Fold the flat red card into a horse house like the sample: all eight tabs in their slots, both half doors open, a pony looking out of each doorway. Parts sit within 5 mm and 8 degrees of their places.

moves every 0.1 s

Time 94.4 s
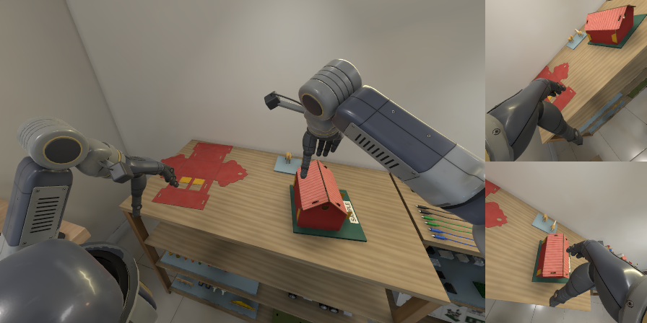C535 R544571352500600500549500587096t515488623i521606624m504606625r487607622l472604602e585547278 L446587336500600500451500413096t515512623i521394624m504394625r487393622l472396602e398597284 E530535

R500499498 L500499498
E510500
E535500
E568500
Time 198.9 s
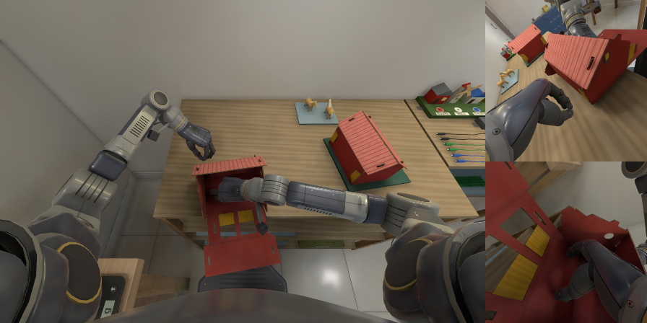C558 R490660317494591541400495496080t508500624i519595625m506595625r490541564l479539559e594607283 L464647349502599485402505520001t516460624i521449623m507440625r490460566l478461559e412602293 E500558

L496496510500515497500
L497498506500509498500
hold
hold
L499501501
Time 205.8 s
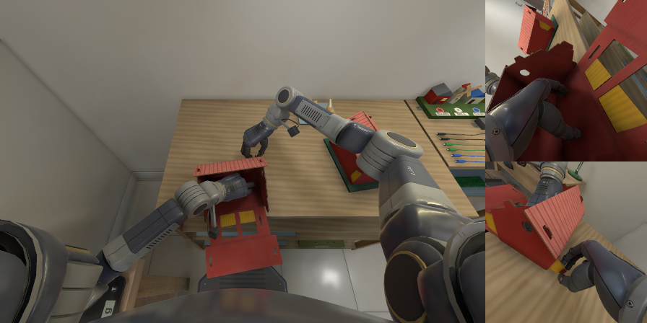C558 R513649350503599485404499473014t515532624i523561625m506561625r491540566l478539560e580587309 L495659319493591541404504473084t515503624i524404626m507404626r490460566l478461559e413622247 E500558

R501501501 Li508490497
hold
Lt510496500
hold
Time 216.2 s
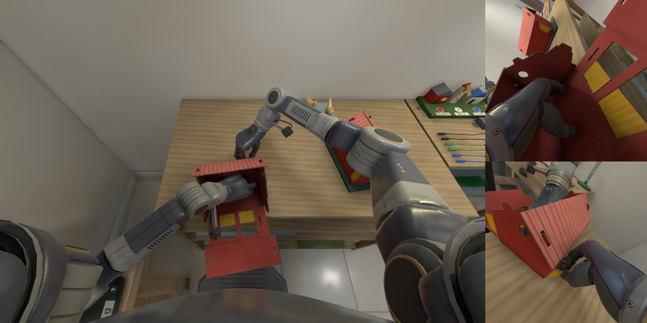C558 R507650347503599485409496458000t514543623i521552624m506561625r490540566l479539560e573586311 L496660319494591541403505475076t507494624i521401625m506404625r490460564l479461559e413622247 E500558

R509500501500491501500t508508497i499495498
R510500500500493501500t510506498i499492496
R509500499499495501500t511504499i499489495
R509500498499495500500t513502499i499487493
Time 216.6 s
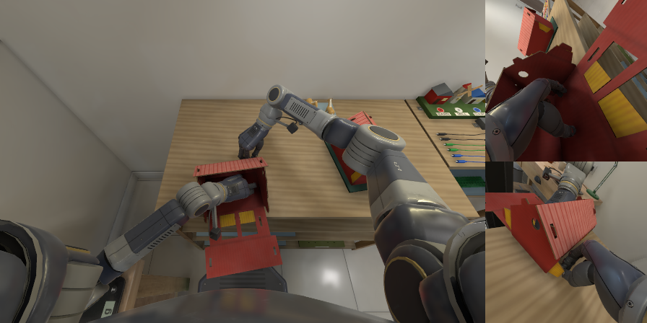C558 R510650348502599485415494448000t514545622i521551623m506561625r490540566l479539560e572585312 L496660318494591541403505475076t507493624i521401625m506404625r490460564l479461559e413622246 E500558

R509501498500495500500t514501499i499492496
R509501496500495500500t516502499i500497499
R508501495499495500500t517505498i501499500
R503501492499496500500t516508497
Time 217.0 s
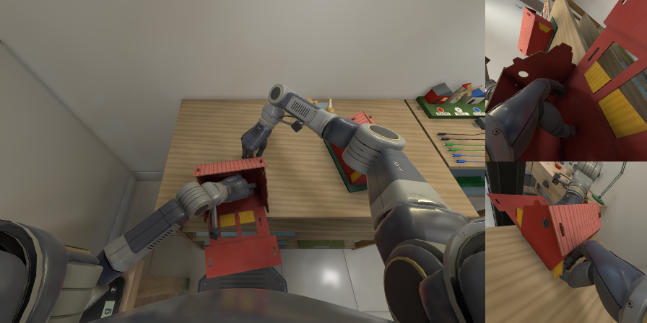C558 R513650347503599485419493442001t519540624i520551623m506561625r490540566l479539560e572585312 L496660318494591541403505475076t507494624i521400625m506404625r490460564l479461559e413622246 E500558

R499501490500499500500t511511497i501497499
R498501492500502500500t505514496i501496498
R496501496500505499500t500517494i500495497
R495501499500506498500t496518492i499494496e502499500
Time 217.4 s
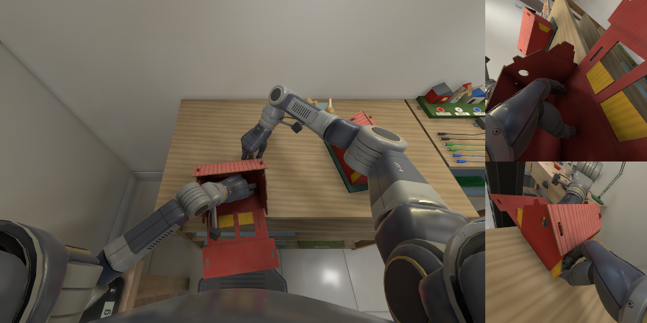C558 R512650346502599484417493444000t520542624i522552624m506561625r490540566l479539560e572586311 L496660318494591541403504475078t508495624i522400625m506404625r490460564l479461559e412622246 E500558

R494501501501506499500t493518491i498491495e503498500
R493501502501506499500t493517490i498488494
R493501503501505499500t500497500i500496499
R492500503501503499500
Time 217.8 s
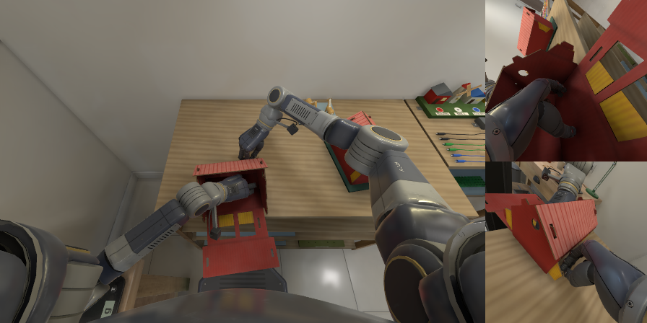C558 R509650347503599485413495451000t510548620i520551623m506561625r490540566l479539560e573586312 L496660319493591541403504475078t507495624i521399624m506404625r490460564l479461559e413622247 E500558

R493500503500503499500t506495503
R496500506500504500500
R500501508500505500500
R503501508500505499500
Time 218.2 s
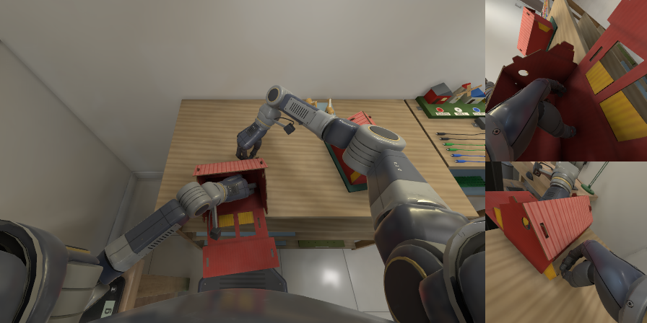C558 R508650349503599484410495456000t512544623i521551623m506561625r490540566l479539560e572585312 L496660319493591541403504475078t507495624i521399624m506404625r490460564l479461559e413622247 E500558

R503500508500504499500
R503500508500504499500
R502501507500504499500
R501501505501503500500
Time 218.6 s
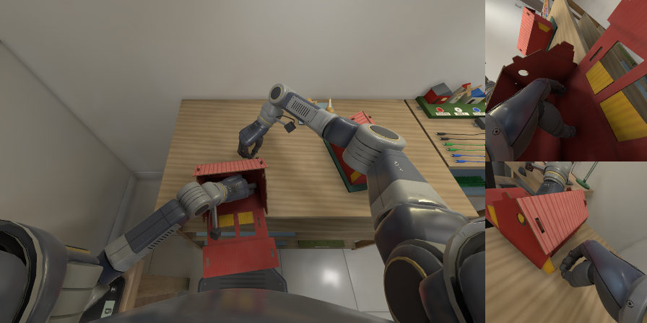C558 R509650352503599484408497462000t512544623i521551623m506561625r490540566l479539560e572585312 L496660319493591541403504475078t507495624i521399624m506404625r490460564l479461559e413622247 E500558

R500500502
R500500500500500500500
hold
Rt503489502i502510502
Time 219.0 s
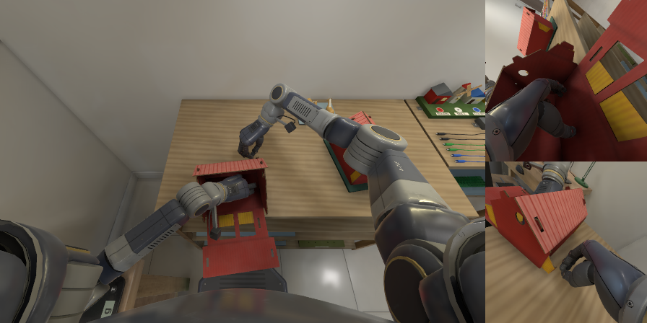C558 R509650352503599485407497463000t512544623i521552623m506561625r490540566l479539560e572585312 L496660319493591541403504475078t507495624i521399624m506404625r490460564l479461559e413622247 E500558

hold
hold
hold
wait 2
Rt501510498i498492499
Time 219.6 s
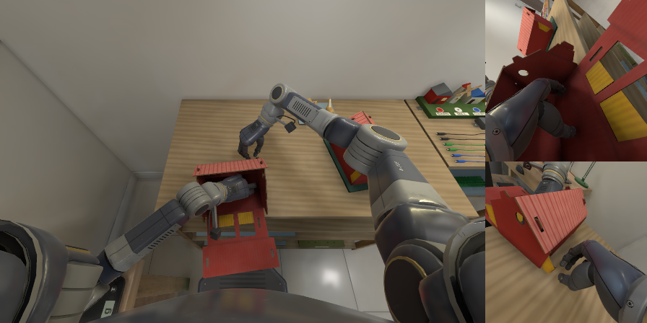C558 R509650352503599485407497463013t515533625i523561625m506561625r490540566l479539560e572585312 L496660319493591541403504475078t507495624i521399624m506404625r490460564l479461559e413622247 E500558

Ri497489497
Rt500508499
Ri499495499
hold
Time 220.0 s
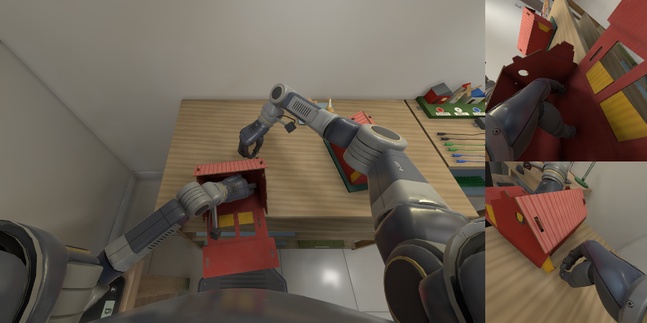C558 R509650352503599485407497463001t515541624i520553624m506561625r490540566l479539560e572585312 L496660319493591541403504475078t507495624i521399624m506404625r490460564l479461559e413622247 E500558

Ri500497499
hold
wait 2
R507499501500506499500
R514498502500512499500
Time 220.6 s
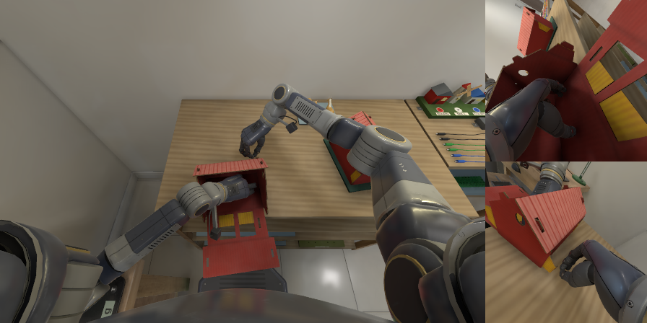C558 R512650353503599485405498469001t515541624i521552624m506561625r490540566l479539560e575585311 L496660319493591541403504475078t507495624i521399624m506404625r490460564l479461559e413622247 E500558

R517498501500512499500
R517498498500509499500e523499491
R516499497500507499500
R515499496500506499500
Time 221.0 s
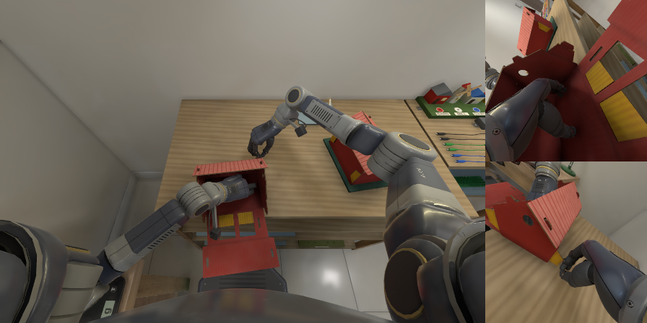C558 R519649352502599485402499482001t515541624i521552624m506561625r490540566l479539560e585586307 L496660319493591541403504475078t507495624i521399624m506404625r490460564l479461559e413622247 E500558

R511500492500506498500
R506500490500506499500
R498500491500505499500i500497499
R493500495500504499500
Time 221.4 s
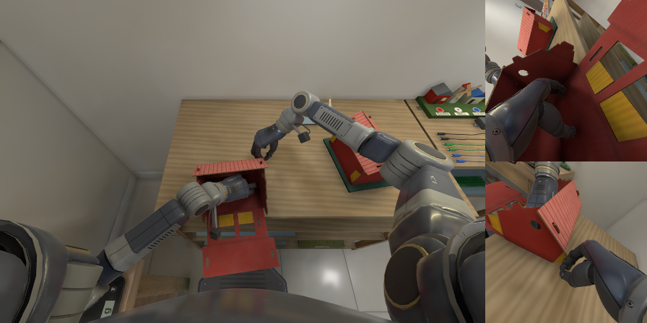C558 R521648348502599485400501490000t515541624i521551624m506561625r490540566l479539560e591587302 L496660319493591541403504475078t507495624i521399624m506404625r490460564l479461559e413622247 E500558

R490501497
R488501498499501500500i500496498
R486501498499501500500i500495497
R486502499500502500500t501503499i500495497
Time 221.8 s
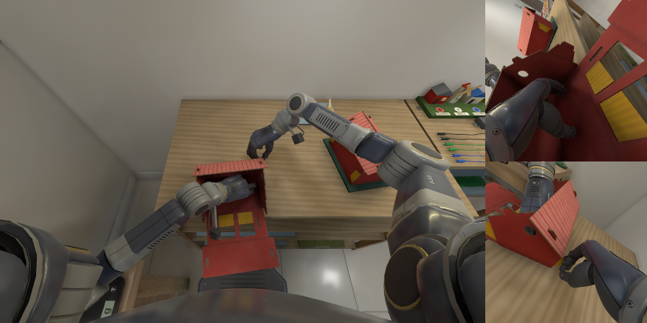C558 R517649347502599484400501493001t515539624i521548622m506561625r490540566l479539560e590588303 L496660319493591541403504475079t507495624i521399625m506404625r490460564l479461559e412622247 E500558

R487502499500504499500
R488501499500506499500i500499499e501498501
R489501499500507499500i499500500
R490501499500508499500i499502501
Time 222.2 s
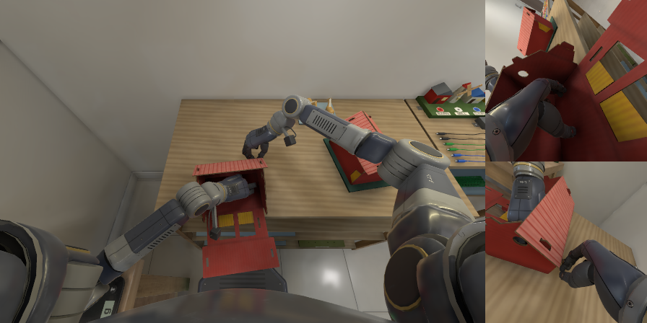C558 R513649347502599484400502503001t515539624i520549622m506561625r490540566l479539560e590587303 L496660319493591541403504475078t507495624i521399625m506404625r490460564l479461559e413622247 E500558

R490502498500509498500i499502501
R491502498501509498500
R491501497501509498500i500499500
R491502497500508499500i501498500
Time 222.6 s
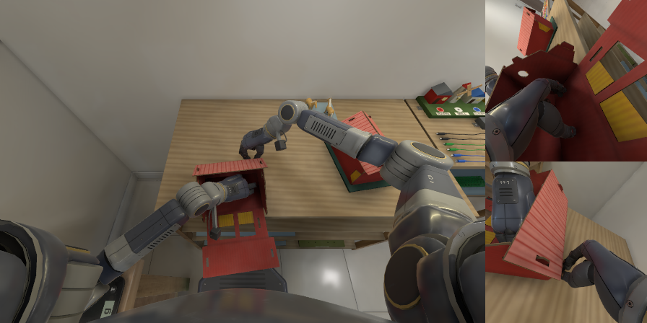C558 R509649346502599485402505517001t515540624i520551624m506561625r490540566l479539560e591587302 L496660319493591541403504475078t507495624i521399625m506404625r490460564l479461559e413622247 E500558

R494501498i502497499
Rt501503499
R499501499499494501500t502504498i501496498
R498501498499487502500t502505498i499496498
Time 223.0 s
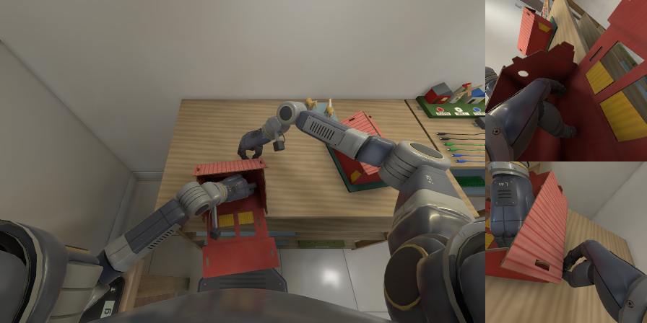C558 R508649346502599485401504513000t515543623i522550623m506561625r490540566l479539560e591588302 L496660319493591541403504475078t507495624i521399624m506404625r490460564l479461559e413622247 E500558

R498500498500484502500t503505498i498496497e490499507
R499500499500484502500t502502500i498495497
R500500499499484502500t501500500i498497498
R499501498499484502500i499498499
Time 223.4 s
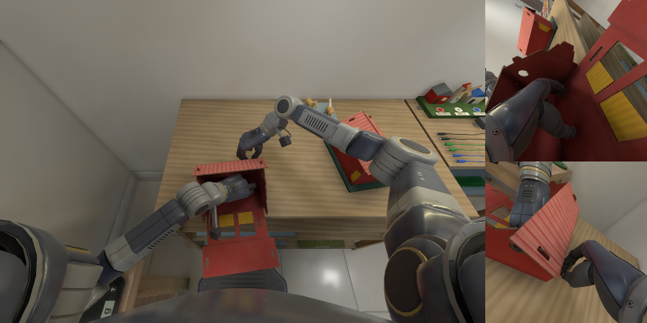C558 R508649345502599485401500489000t513542623i520551623m506561625r490540566l479539560e586588305 L496660319493591541403504475078t507495624i521399624m506404625r490460564l479461559e413622247 E500558

R499501497499486502500t502501500i500498500
R499502496499489502500t503501500i501498500
R500502496500489501500t505502500
R500502497500489501500t508503500
